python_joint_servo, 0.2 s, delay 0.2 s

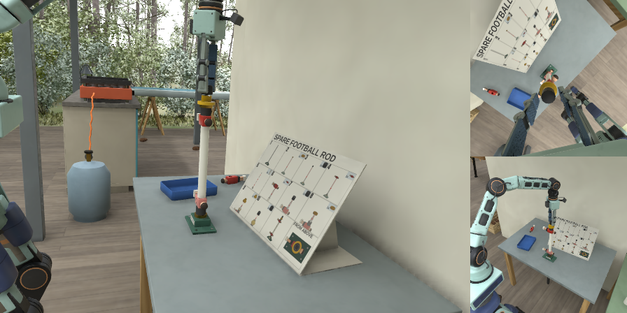R joints -13 43 -49 72 31 79 3, 591 -142 414, 0 0 -100, -59 -81 0, 49. Torso joints 408. Base. Camera 312 -1081 453, 36 90 -23, 93 -35 7
arm.servo_j([-0.233, 0.744, -0.851, 1.249, 0.545, 1.376, 0.051])
arm.gripper.move(0.049)
torso.move(0.408)
base.move(0.000, 0.000, 0.000)

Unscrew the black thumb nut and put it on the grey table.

arm.servo_j([-0.296, 0.803, -0.998, 1.247, 0.656, 1.421, 0.830])
